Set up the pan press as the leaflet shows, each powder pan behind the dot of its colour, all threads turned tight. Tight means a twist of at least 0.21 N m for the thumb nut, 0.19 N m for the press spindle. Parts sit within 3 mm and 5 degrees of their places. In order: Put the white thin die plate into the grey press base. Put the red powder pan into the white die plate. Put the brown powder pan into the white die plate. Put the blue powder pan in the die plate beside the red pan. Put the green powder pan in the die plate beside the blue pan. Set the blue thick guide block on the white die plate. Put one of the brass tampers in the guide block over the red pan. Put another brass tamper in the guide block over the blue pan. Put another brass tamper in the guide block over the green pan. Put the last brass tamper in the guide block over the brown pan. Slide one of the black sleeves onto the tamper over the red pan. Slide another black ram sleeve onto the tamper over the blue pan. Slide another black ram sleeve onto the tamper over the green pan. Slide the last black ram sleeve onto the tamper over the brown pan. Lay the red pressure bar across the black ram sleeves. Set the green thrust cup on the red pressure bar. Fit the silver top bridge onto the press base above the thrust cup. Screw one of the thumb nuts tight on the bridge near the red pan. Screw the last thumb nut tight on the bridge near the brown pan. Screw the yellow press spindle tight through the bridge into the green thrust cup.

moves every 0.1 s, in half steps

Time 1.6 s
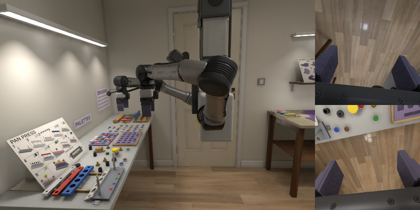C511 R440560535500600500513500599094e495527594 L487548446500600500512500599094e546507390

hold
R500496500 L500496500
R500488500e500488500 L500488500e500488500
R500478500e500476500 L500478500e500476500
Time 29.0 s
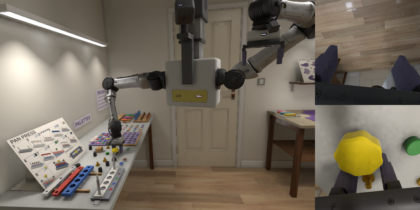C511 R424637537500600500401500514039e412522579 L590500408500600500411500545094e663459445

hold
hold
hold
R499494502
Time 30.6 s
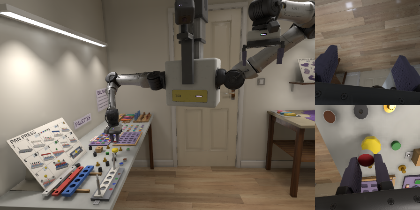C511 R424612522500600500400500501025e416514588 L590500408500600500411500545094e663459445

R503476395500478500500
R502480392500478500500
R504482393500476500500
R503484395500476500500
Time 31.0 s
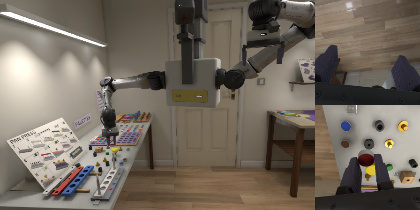C511 R425607500500600500401500484025e409522573 L590500408500600500411500545094e663459445

R502486392500476500500e472524407
R502488392498474499500
R502490392498474501500
R505496395500474500500
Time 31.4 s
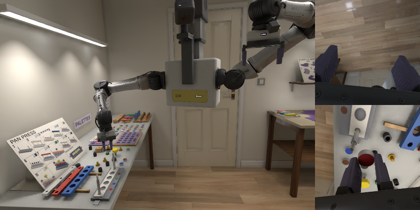C511 R425605477500600500406500466025e404527553 L590500408500600500411500545094e663459445

R504500393500476500500
R502506392500476500500
R503514395500476500500
R504526397498478501500
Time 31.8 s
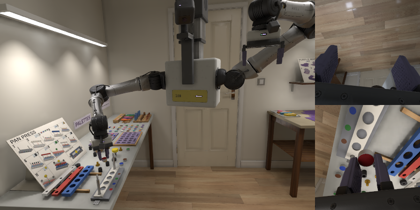C511 R426607455501600500413501450025e404532531 L590500408500600500411500545094e663459445

R503542403499480502500e520524400
R502562420500482500500
R501578438500482500500
R501582467500486500500
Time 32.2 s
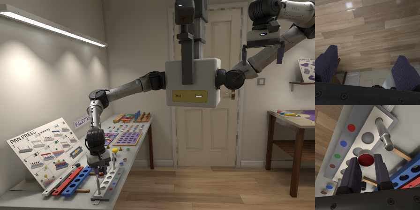C511 R426621439501600501421501439025e410539512 L590500408500600500411500545094e663459445

R499570487498492501500
R499546498
R499522502
R500506500500500500500
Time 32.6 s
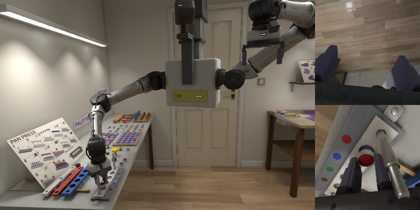C511 R426629438500600500422500437025e412544509 L590500408500600500411500545094e663459445

hold
hold
R500508500
R500518500
R500522500
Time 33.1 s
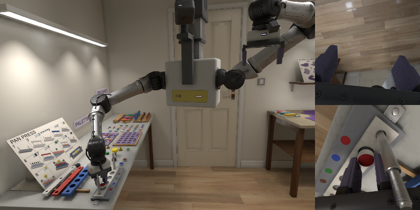C511 R426631438500600500422500437025e413545509 L590500408500600500411500545094e663459445

R500520500
R500512500
hold
hold
R500502500500500500513
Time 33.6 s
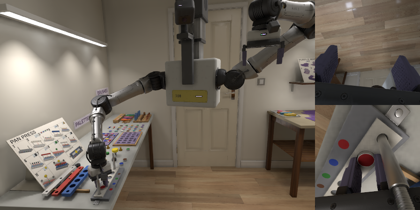C511 R426633438500600500422500437025e414547508 L590500408500600500411500545094e663459445

hold
hold
hold
hold
hold
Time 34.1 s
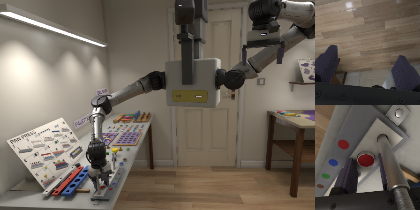C511 R426633438500600500422500437038e414547508 L590500408500600500411500545094e663459445

R499488502
R501468504500504500500
R502446515500510500500
R506430537500518500500e473458544
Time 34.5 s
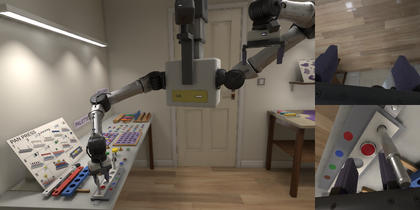C511 R426625440500600500419500441038e412544511 L590500408500600500411500545094e663459445

R512430562500524500500e470454562
R515436577500530500500
R520448589501534498500
R521458595501534498500
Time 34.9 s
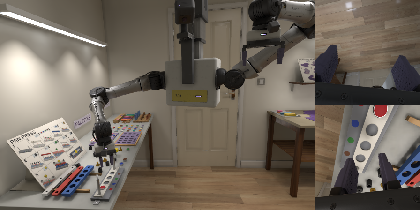C511 R430613457500600499408500460038e406535526 L590500408500600500411500545094e663459445

R521464600502536499500
R522470598502536499500
R522476598500536500500
R520482599500538500500
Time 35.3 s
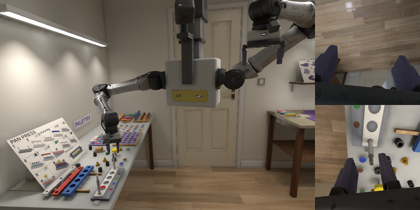C511 R434606477500600499401500485038e404531545 L590500408500600500411500545094e663459445

R521492600501538498500
R521506600501536498500
R521526595502534501500
R518550584502532501500
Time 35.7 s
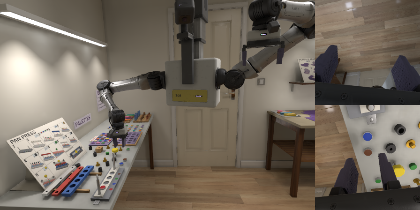C511 R439609498500600500401500511038e406527562 L590500408500600500411500545094e663459445

R515572565500530500500
R510588545500526500500
R506584524501520498500e498528477
R502568509501514498500
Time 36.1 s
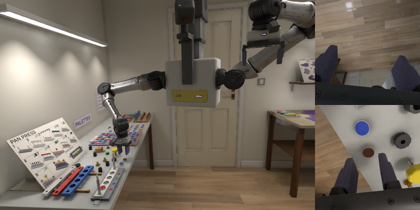C511 R441627506501600500404501529038e407531564 L591500408500600500411500545094e663459445

R498542499
R502520501500502500500
R500504500
hold
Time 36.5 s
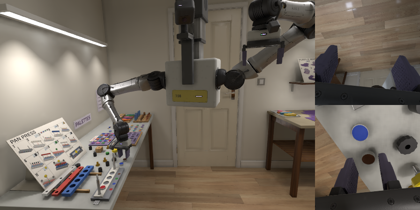C511 R441630506501600500405501531038e407533561 L590500408500600500411500545094e663459445

hold
hold
R500512500
R499526502
R501532502
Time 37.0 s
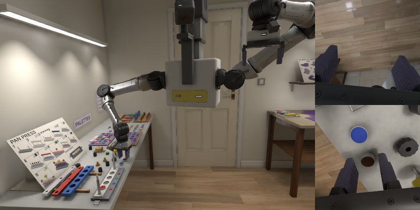C511 R440632506500600500405500530038e407535560 L590500408500600500411500545094e663459445

R502526501
R500514500
hold
hold
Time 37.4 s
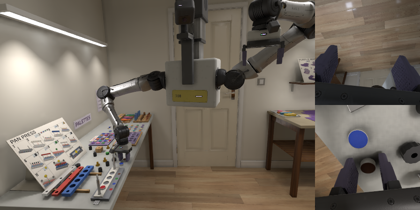C511 R441636506500600500405500530038e407537558 L590500408500600500411500545094e663459445

hold
R500500500500500500484
hold
hold
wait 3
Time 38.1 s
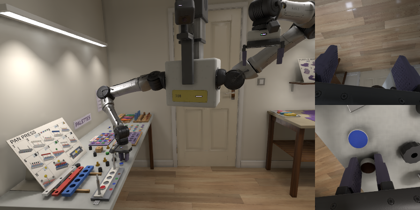C511 R441636506500600500405500530025e407537558 L590500408500600500411500545094e663459445

R500498500
R501478498
R498454491
R493432475
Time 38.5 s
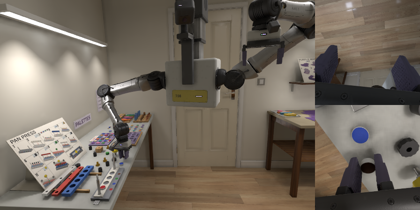C511 R441630505500600500405500530025e407534560 L590500408500600500411500545094e663459445

R488418455
R485416437
R481420428
R481426420
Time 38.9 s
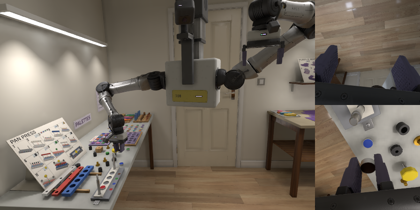C511 R437613492500600500405500530025e406530559 L590500408500600500411500545094e663459445

R480430417e490486449
R480434417e491488445
R479442419
R484474433
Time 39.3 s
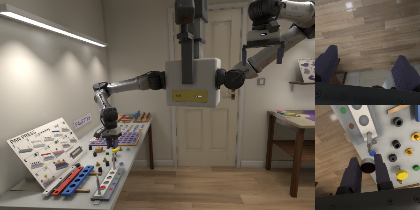C511 R433600475501600500405501530025e404528548 L590500408500600500411500545094e663458445

R487508444
R489550457
R492582471
R498600485
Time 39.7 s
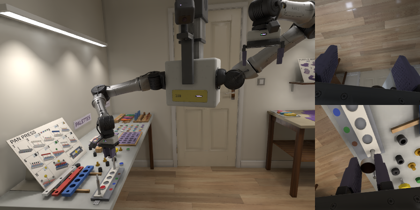C511 R431612466501600500405501530025e404533538 L590500408500600500411500545094e663459445

R500602494e510540465
R499586498
R498562499
R500534500
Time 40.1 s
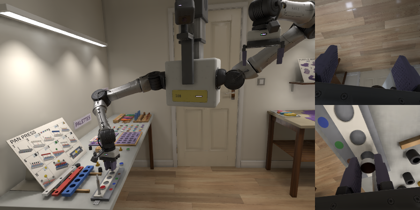C511 R431628466501600500405500530025e406540533 L590500408500600500411500545094e663459445

hold
hold
hold
R498508499
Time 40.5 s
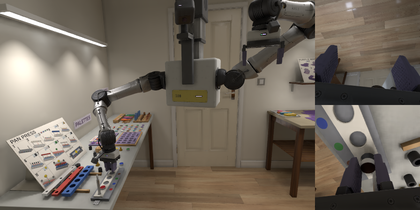C511 R431629466500600500405500530025e407541532 L590500408500600500411500545094e663459445

R498518499
R500522500
R500520500
R500512500
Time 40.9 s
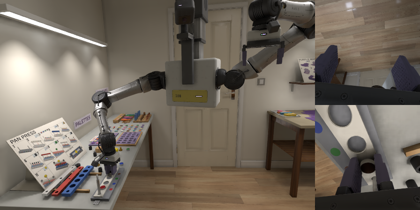C511 R430633466500600500405500530025e407543531 L590500408500600500411500545094e663459445

hold
hold
R500500500500500500513
hold
hold
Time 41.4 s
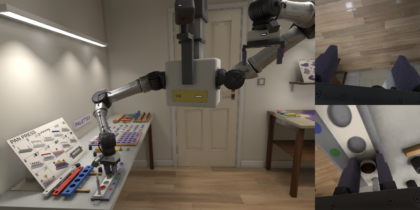C511 R430633466500600500405500530035e407543531 L590500408500600500411500545094e663459445

hold
hold
hold
R502490501
R502468501
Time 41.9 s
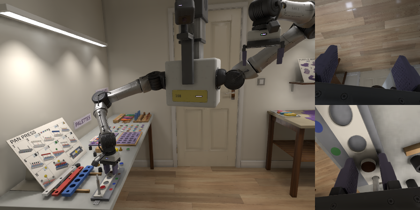C511 R431632466500600500405500530038e407543531 L590500408500600500411500545094e663459445

R502442507
R503422520
R509422542500498500500
R516438567
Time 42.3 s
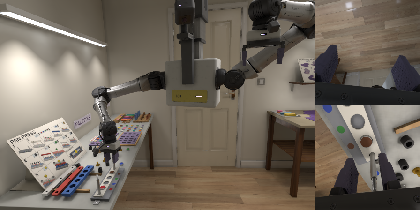C511 R432616472500600499404500530038e405536539 L590500408500600500411500545094e663459445

R521468587502496501500
R523502596e501474571
R521536587
R517562563500498500500
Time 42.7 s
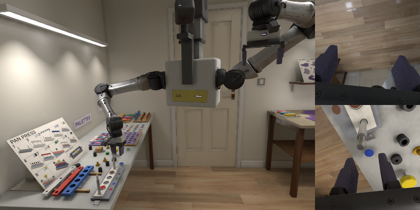C511 R436619490500600500404500528038e405532553 L590500408500600500411500545094e663459445

R512572539
R505564518
R501544504
R500520500
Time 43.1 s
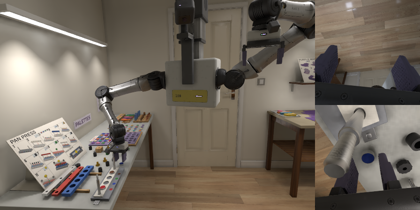C511 R438630494500600500404500527038e406536552 L590500408500600500411500545094e663459445

hold
hold
hold
R500512500
R498526499
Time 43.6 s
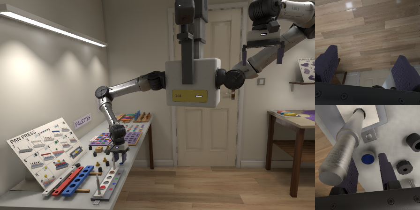C511 R438631494500600500404500527038e406537552 L590500408500600500411500545094e663459445

R500530500
R500526500
R499516502
hold
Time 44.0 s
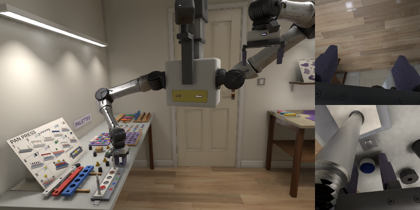C511 R437636494500600500404500527038e407540550 L590500408500600500411500545094e663459445

hold
R501500498500500500484
hold
hold
hold
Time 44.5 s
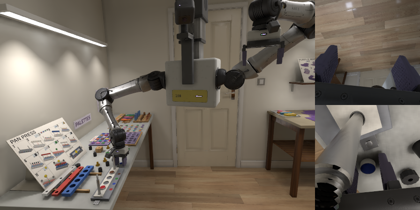C511 R438637494500600500404500527038e407540550 L590500408500600500411500545094e663459445

hold
hold
R500496500
R500478500
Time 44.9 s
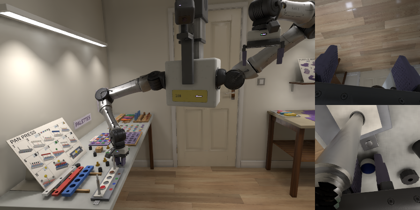C511 R438636494500600500404500527025e407540550 L590500408500600500411500545094e663459445

R500454500500498500500
R499428496500496500500
R496410491500496500500
R496402478500494500500
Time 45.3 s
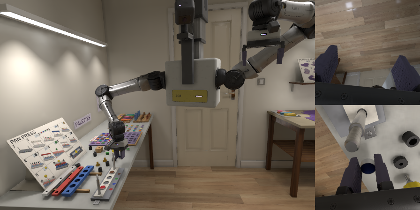C511 R437625493500600500403500526025e406534555 L590500408500600500411500545094e663459445

R495404467501494498500
R492418448501494498500
R486436432500494500500e492486456
R483466412500492500500
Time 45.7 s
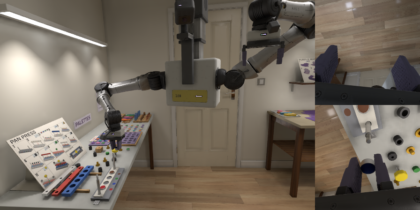C511 R435605483500600500402500521025e405529552 L590500408500600500411500545094e663459445

R482492401500492500500
R485516398500492500500
R485530400500492500500
R483544406500494500500
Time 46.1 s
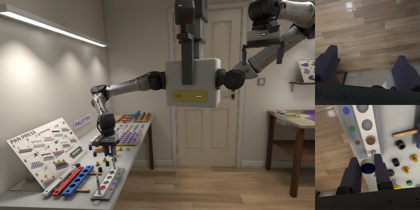C511 R432607462500600500401500515025e404533534 L590500408500600500411500545094e663459445

R483556412500494500500
R487572430499494502500e521534425
R492580448498494501500e523538442
R495574474e519534464
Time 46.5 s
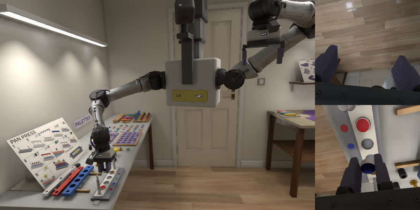C511 R429620446500600500401500511025e409540518 L590500408500600500411500545094e663458445

R498560491
R498534499
hold
hold
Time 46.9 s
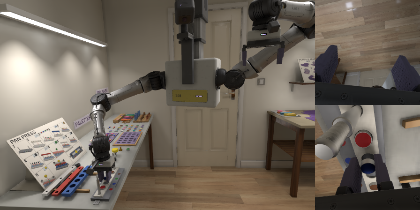C511 R429629445500600500401500510025e411544515 L590500408500600500411500545094e663459445

hold
R500508500
R498518499
R500524500
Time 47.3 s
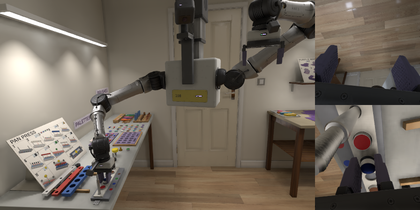C511 R429631445500600500401500510025e411545515 L590500408500600500411500545094e663459445

R500522500
R500512500
R500504500
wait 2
R500500500500498500513
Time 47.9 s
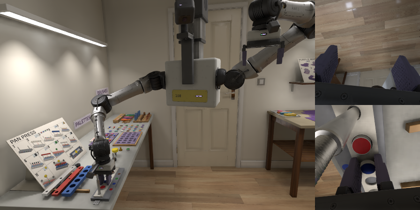C511 R429633445500600500401500510025e412547514 L590500408500600500411500545094e663459445

hold
hold
hold
hold
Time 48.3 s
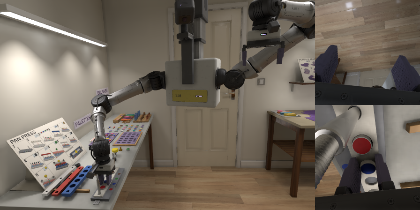C511 R429633445500600500400500509032e412547514 L590500408500600500411500545094e663459445

hold
hold
hold
R502490501
R501470502
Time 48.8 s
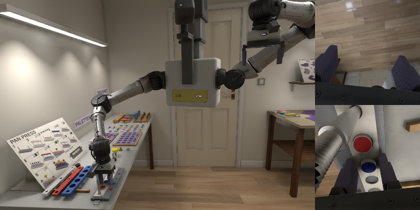C511 R429632445500600500400500509038e412546514 L590500408500600500411500545094e663459445

R499450516
R502436538
R507440562
R510450582
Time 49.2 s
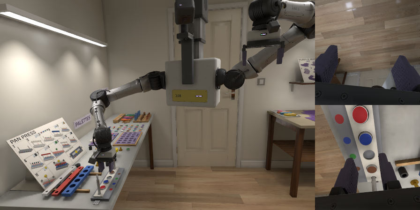C511 R429621452500600499400500509038e407540523 L590500408500600500411500545094e663459445

R510464595e481464582
R511474601
R511482601
R512488603
